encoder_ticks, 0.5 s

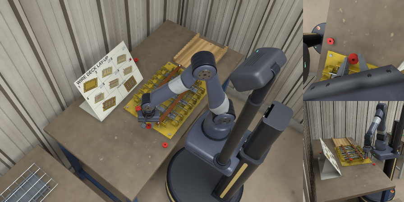R joints -37 29 104 1 47 -91, 359 228 963, 0 1 -100, 79 62 0, 29. Torso joints 551. Base. Camera -95 801 2220, 35 -46 -81, -80 -61 0
1626,2378,3235,2054,2578,1009,29,551,0,0,2048

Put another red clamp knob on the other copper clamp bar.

1731,2338,3337,2050,2518,278,0,551,0,0,2048
